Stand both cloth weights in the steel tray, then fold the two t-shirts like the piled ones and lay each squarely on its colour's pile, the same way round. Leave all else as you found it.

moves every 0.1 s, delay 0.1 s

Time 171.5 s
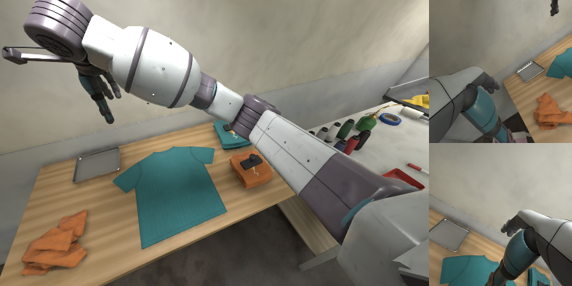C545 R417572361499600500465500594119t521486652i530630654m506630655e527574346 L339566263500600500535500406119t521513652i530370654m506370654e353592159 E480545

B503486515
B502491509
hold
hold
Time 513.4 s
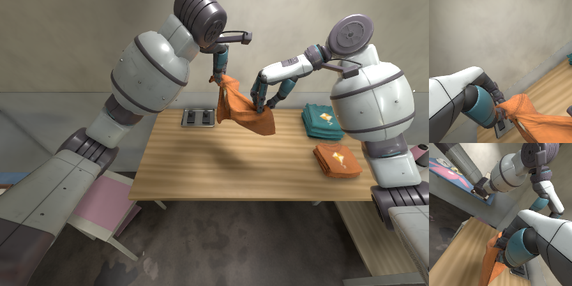C548 R538581362479598502403479509000t520547654i532565656m506562653e620606291 L501570389502598518488518402001t520451651i531429654m506430653e413592318 E500548

R499497523500493501500 L481498482503489501500
R498497521500495502500 L484498483502490501500
R498498517500496501500 L489498486501492501500t505478492
R498499512500497500500 L493499489501495501500
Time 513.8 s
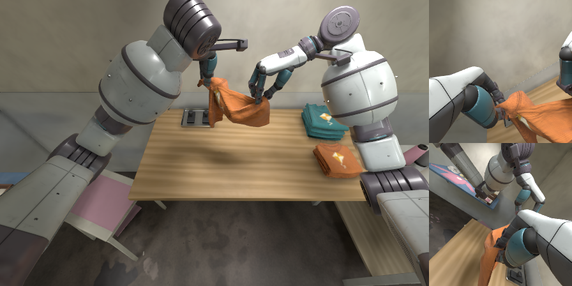C548 R537580373476597500403476498000t520547654i532565656m506562653e613601300 L491570381499597524507524403001t519451651i531429654m506430653e408594315 E500548

R499499506 L496499494
R500500501501500500500 L498500498500499500500m501508497
Lt505478491i498517493
hold
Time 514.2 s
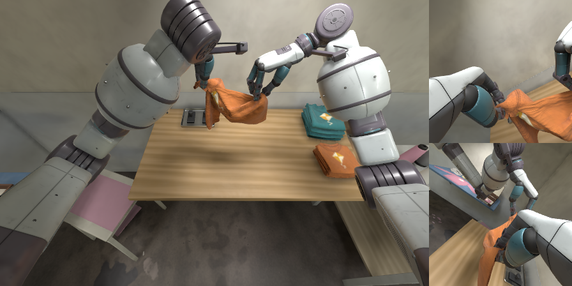C548 R536579375476597499403476496000t520547654i532565656m506562653e612600301 L490570378497597525510525404001t519451651i531429654m506429653e407594314 E500548

hold
L500500500
hold
hold
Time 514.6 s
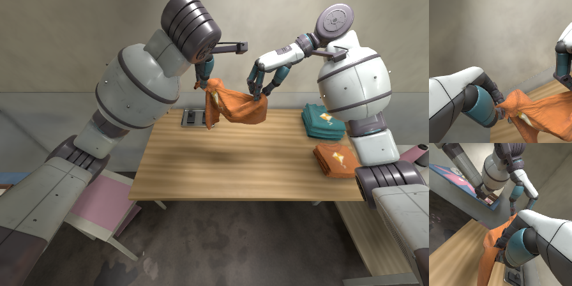C548 R536579375476597500403476496000t520547654i532565656m506562653e612600301 L490570378497597524510525404001t519451651i529429654m506430654e407594314 E500548

hold
hold
hold
hold
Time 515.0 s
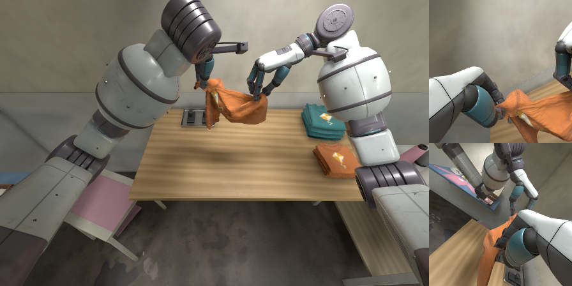C548 R536579375476597500403476496000t520547654i532565656m506562653e612600301 L490569378497597524510525404001t519451651i529429654m506430654e407594314 E500548

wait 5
R496504501500500501500
R491509501500501501500
R487514500500502502500
R484517500500503503500
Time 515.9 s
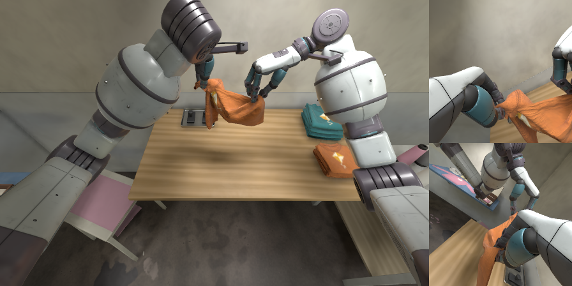C548 R534582375475597500403475497000t520547654i532565656m506562653e611602300 L490570378497597524510525404001t519451651i529429654m506429654e407594314 E500548

R483519501500503504500
R484519501500503504500
R485520501500503504500
R485520501500503505500
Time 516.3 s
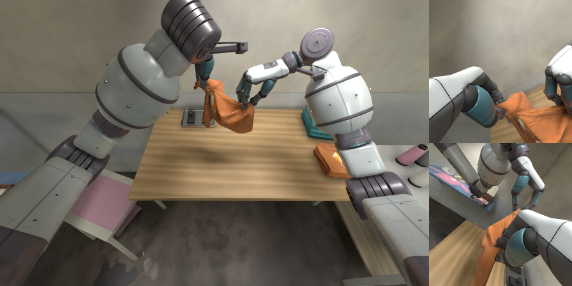C548 R526591376469595501405469502000t520547654i532565656m506562653e608610296 L490569378497597524510525404001t519451651i529429654m506429654e407594314 E500548

R487519501500503504500
R489516501501502503500
R491513501501502503500
R494509501
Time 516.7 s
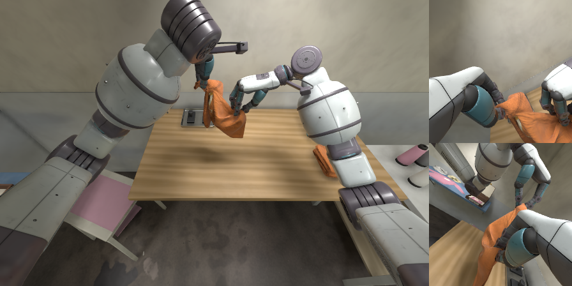C548 R521598376464593502407464505000t520547654i532565656m506562653e606615293 L490569378497597524510525404001t519451651i529429654m506429654e407594314 E500548

R497505500
R499502500500500501500
hold
hold
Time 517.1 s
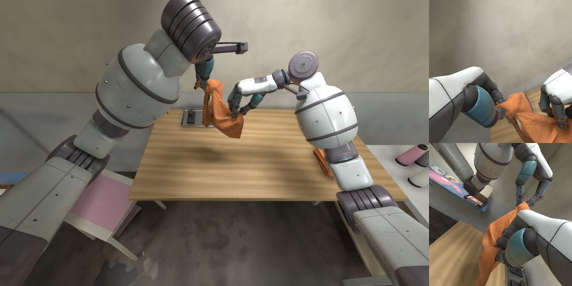C548 R520600376463593503407463506000t520547654i532565656m506562653e605617292 L490570378497597524510525404001t519451651i529429654m506429654e407594314 E500548

R500499500
Rt504524490i497483493m500498498
Rt502502497i498506500m499514501
Rt501478500i499522500m500524502
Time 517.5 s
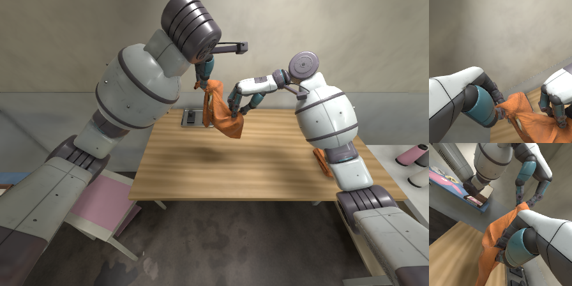C548 R520599376463593503407462506000t519548653i530567656m506565653e605617292 L490570378497597524510525404001t519451651i529429654m506429654e407594314 E500548

Rt502472501i500526500m500527502
Rt502472501i500523499
Rt501487500i500514499m500513500
Rt500497500i500506499
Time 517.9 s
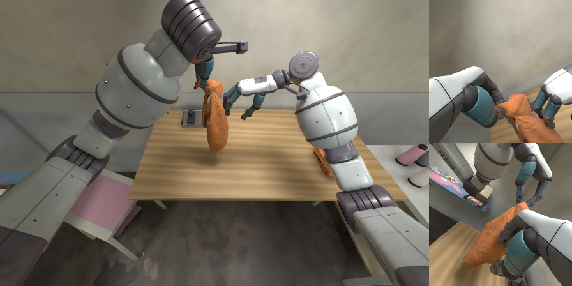C548 R520599376463593503407462506054t522519653i530594655m506593655e605617292 L490569378497597524510525404001t519451651i529429654m506429654e407594314 E500548

hold
Rt500501500
hold
hold
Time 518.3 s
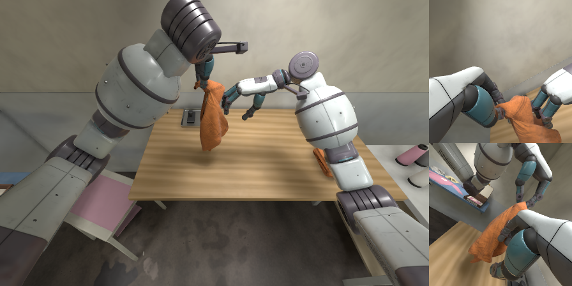C548 R520599376463593503407463506056t522520654i530596655m506597655e605617292 L490569378497597524510525404001t519451651i529429654m506429654e407594314 E500548

hold
hold
hold
R504499499500501500500
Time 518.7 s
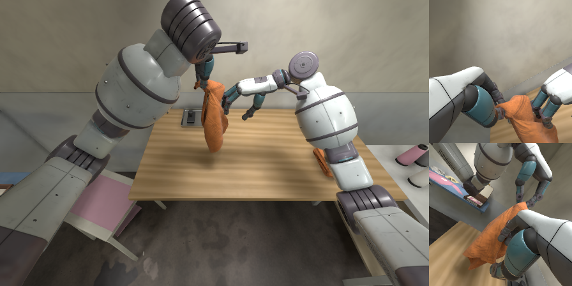C548 R520599376463593503407463506056t522520653i530596655m506597655e605617292 L490569378497597524510525404001t519451651i529429654m506429654e407594314 E500548

R509498497500502501500
R516498495501503503500
R522498493501504505500
R525499491501505506500
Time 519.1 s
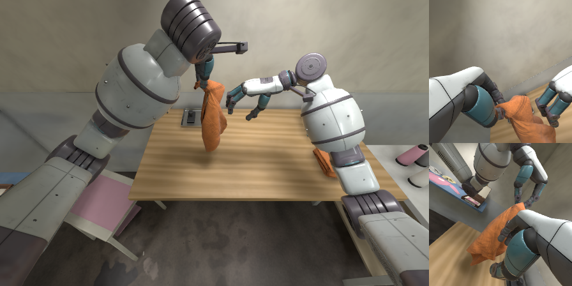C548 R525599375460592505409460509056t522520653i530596655m506597655e607618289 L490570378497597524510525404001t519451651i529429654m506429654e407594314 E500548

R525501490501506507500
R524505490501507508500
R523509490502508509500
R521512489502507508500
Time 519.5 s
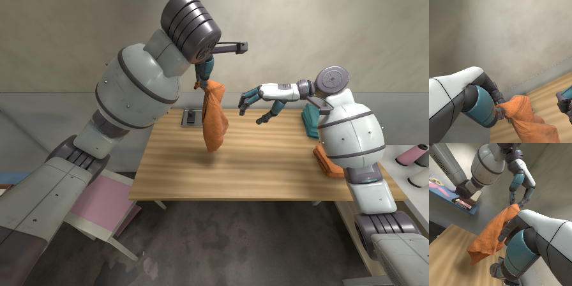C548 R536600371449585512416448518056t522520653i530596655m506597655e614626273 L490570378497597524510525404001t519451651i529429654m506429654e407594314 E500548

R520514488502507508500e501520464
R518514490502506507500e498519467
R514515491501505506500
R510512493501504505500
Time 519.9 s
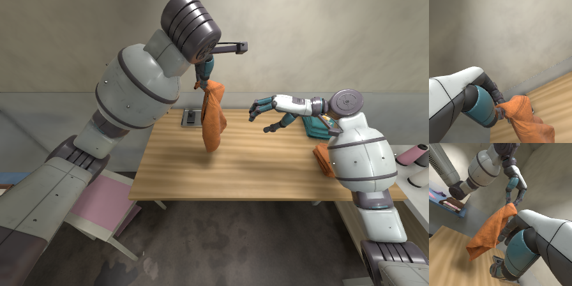C548 R543605367443580519424440523056t522520653i530596655m506597655e614633262 L490570379497597524510525404001t519451651i529429654m506429654e407594314 E500548

R508510495501503504500
R505507497500502502500
hold
hold
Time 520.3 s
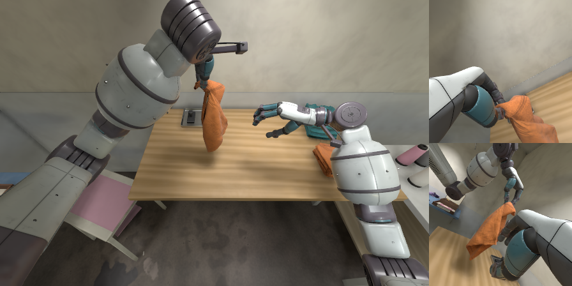C548 R546608365440577522428436526056t522520654i530596655m506597655e614637254 L490570379497597524510525404001t519451651i529429654m506429654e407594314 E500548

hold
hold
hold
hold
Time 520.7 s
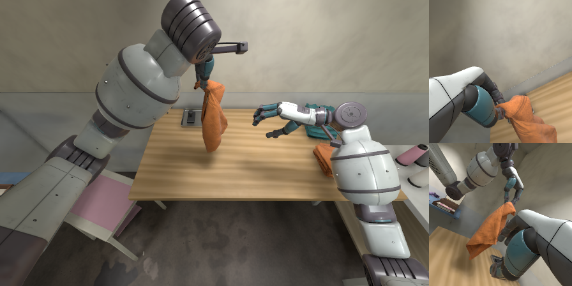C548 R546609365440577522428436526056t522520654i530596655m506597655e614637254 L490570379497597524510525404001t519451651i529429654m506429654e407594314 E500548

hold
hold
hold
hold
